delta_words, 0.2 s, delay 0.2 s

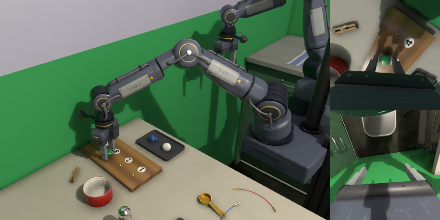R 257 524 1232, 0 100 0, -73 0 -68, 110. L -210 693 849, 0 100 0, 35 0 94, 41. Camera 727, 0 52 85, 100 1 0

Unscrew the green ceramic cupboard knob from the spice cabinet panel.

R right 0 tipaway 0 L up 3 cw 56
